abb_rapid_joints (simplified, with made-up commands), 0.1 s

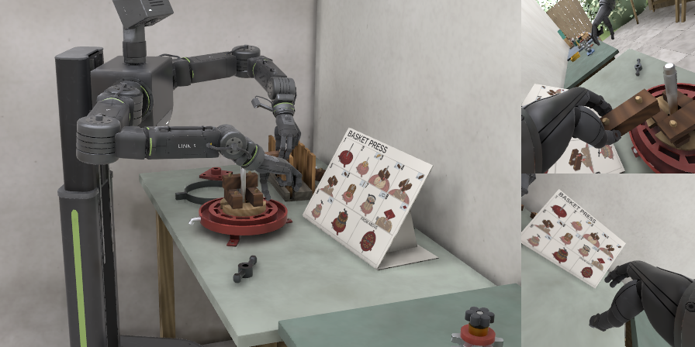R joints 84 90 -89 117 90 -33 4, 491 -330 229, 20 19 -96, 89 38 26, 59, tips 12 4 105, 20 75 105, 6 75 106, -9 34 55, -18 33 50. L joints 96 44 -100 112 97 -46 3, 460 41 210, -12 -5 -99, -43 90 0, 23, tips 13 -22 105, 20 -57 105, 6 -57 105, -8 -35 47, -18 -35 43. Torso joints 699. Base. Camera 625 -2110 847, -10 95 -31, 99 11 1
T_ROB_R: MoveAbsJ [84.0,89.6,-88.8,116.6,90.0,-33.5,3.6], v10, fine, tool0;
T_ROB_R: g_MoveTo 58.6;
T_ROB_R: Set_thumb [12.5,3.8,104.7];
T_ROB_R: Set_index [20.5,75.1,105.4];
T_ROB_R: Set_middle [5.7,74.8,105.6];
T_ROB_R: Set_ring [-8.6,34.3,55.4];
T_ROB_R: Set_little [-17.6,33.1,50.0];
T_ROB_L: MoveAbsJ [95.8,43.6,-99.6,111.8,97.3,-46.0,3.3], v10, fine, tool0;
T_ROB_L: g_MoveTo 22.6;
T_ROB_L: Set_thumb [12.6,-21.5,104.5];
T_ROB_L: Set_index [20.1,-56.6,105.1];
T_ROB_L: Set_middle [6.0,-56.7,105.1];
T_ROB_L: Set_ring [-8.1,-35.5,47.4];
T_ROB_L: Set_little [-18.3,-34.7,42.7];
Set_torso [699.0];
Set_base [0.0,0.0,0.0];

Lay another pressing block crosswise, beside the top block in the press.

T_ROB_R: MoveAbsJ [84.0,89.6,-88.7,116.6,90.1,-33.5,3.5], v10, fine, tool0;
T_ROB_R: g_MoveTo 58.8;
T_ROB_R: Set_thumb [12.3,3.9,104.7];
T_ROB_R: Set_index [20.4,75.0,105.4];
T_ROB_R: Set_middle [5.7,75.0,105.6];
T_ROB_R: Set_ring [-8.6,34.3,54.7];
T_ROB_R: Set_little [-18.1,33.2,49.5];
T_ROB_L: MoveAbsJ [96.8,33.6,-100.6,111.2,91.0,-43.9,15.1], v400, fine, tool0;
T_ROB_L: g_MoveTo 8.0;
T_ROB_L: Set_thumb [14.6,-45.4,96.6];
T_ROB_L: Set_index [18.8,-46.1,102.1];
T_ROB_L: Set_middle [5.0,-44.0,100.1];
T_ROB_L: Set_ring [-8.2,-35.6,47.2];
T_ROB_L: Set_little [-18.1,-34.8,42.6];
